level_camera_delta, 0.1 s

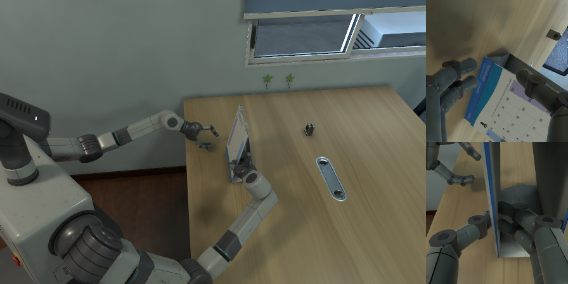R 102 927 744, -21 50 84, 98 15 16, 0, tips 0 -9 145, 12 7 147, -12 6 146. L -5 984 931, 81 59 5, 54 -77 35, 45, tips 0 32 145, 12 -31 147, -12 -30 147. Camera 1059, 0 73 68, 100 0 0

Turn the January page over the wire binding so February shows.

R497500497500494499500t500521488i500482490m500482491 L500500500500500500501t500501500i500500500m500500500
